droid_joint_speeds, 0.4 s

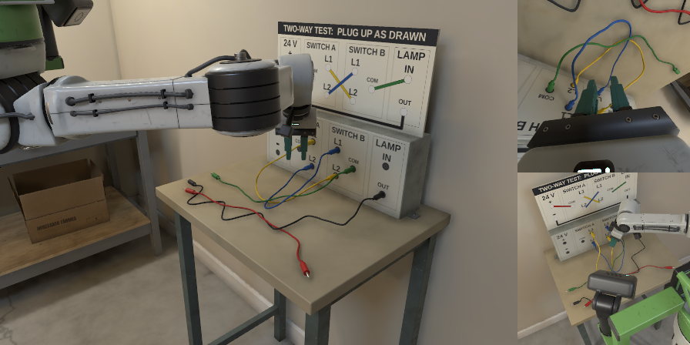R joints 55 95 -94 107 90 -66 9, 911 -42 142, 25 22 -94, -68 73 -1, 26. Torso joints 407. Base. Camera 249 -712 499, 58 71 -40, 77 -63 -2

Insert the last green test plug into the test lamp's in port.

[-0.29, -0.02, 0.00, 0.20, 0.03, 0.01, -0.19, 0.72, -0.007, 0.000, 0.000, 0.000]
